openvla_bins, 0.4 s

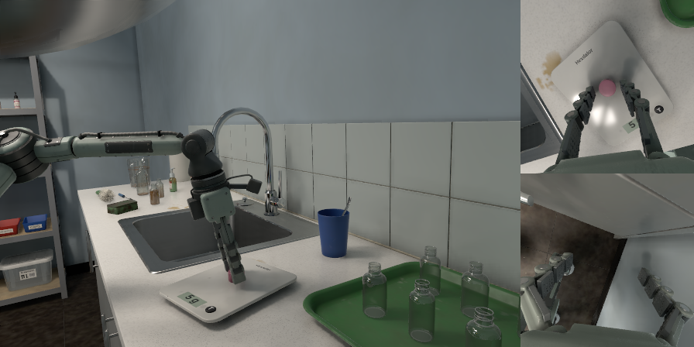R -9 832 215, 31 93 17, 57 -4 -82, 116. L -52 180 708, 24 95 21, 32 13 -94, 50. Camera 1236, -5 -99 -15

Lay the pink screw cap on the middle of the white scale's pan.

128 128 128 128 128 128 255 113 76 113 128 128 128 198
